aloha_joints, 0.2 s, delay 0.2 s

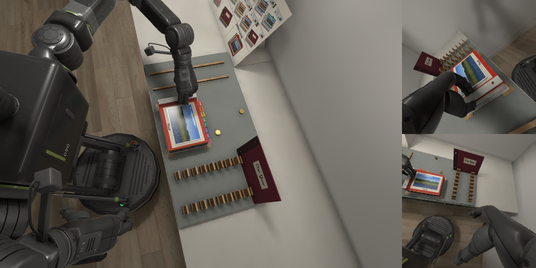R joints 131 64 -72 131 127 -101 84, 251 -189 1104, -42 22 -88, 90 -1 -44, 96, tips 15 -12 123, 23 106 124, 6 106 125, -10 40 66, -22 39 60. L joints 91 77 -87 122 108 -55 -34, 385 235 877, 0 -2 -100, -31 95 -2, 16, tips 15 -32 124, 24 -63 125, 7 -63 125, -10 -42 57, -22 -41 52. Torso joints 215. Base. Camera 426 -155 1592, 6 33 -94, 99 8 9
[1.580, 1.351, -1.513, 2.121, 1.881, -0.968, -0.598, 0.17, 0.015, -0.032, 0.124, 0.024, -0.063, 0.125, 0.007, -0.063, 0.125, -0.010, -0.042, 0.057, -0.022, -0.041, 0.052, 2.288, 1.118, -1.261, 2.279, 2.211, -1.771, 1.459, 1.00, 0.015, -0.012, 0.123, 0.023, 0.106, 0.124, 0.006, 0.106, 0.125, -0.010, 0.040, 0.066, -0.022, 0.039, 0.060, 0.215, 0.000, 0.000, 0.000]

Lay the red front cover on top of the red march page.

[1.578, 1.348, -1.514, 2.120, 1.878, -0.966, -0.596, 0.21, 0.015, -0.029, 0.124, 0.024, -0.066, 0.125, 0.007, -0.065, 0.126, -0.010, -0.042, 0.056, -0.021, -0.041, 0.052, 2.288, 1.118, -1.261, 2.279, 2.211, -1.771, 1.459, 1.00, 0.015, -0.012, 0.123, 0.023, 0.106, 0.124, 0.005, 0.106, 0.125, -0.010, 0.040, 0.067, -0.021, 0.038, 0.060, 0.215, 0.000, 0.000, 0.000]
